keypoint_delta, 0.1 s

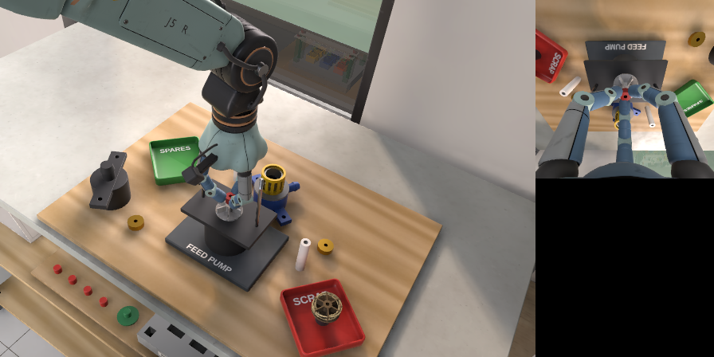R -7 558 514, 1 100 1, -46 0 89, 11, tips 0 -12 146, 13 7 146, -12 7 146. Camera 689, 6 71 70, 100 -9 0

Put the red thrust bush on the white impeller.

R500507500495501510505501490t500505498i493496497m507496497
